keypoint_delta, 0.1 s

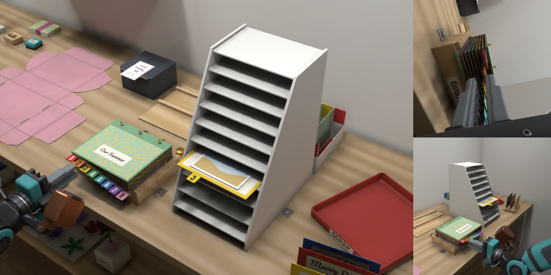R -323 820 916, 59 0 80, 0 -100 0, 11. Base. Camera 884, -1 62 78, 100 2 0

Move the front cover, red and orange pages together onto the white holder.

R503500504500500500500500500 B500500500
